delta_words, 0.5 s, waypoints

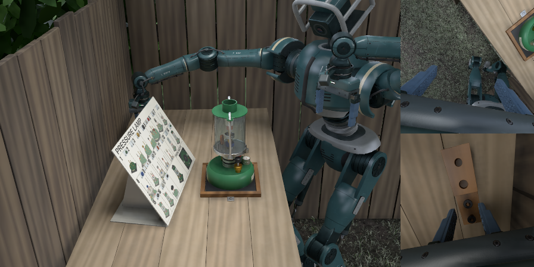R -276 826 1729, 0 100 0, -100 0 -4, 42. L 371 550 1174, 0 100 0, -55 0 83, 110. Base. Camera 881, -2 45 89, 100 4 0

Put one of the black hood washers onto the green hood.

R left 1 down 12 near 1 tipaway 0 L right 0 B500500500
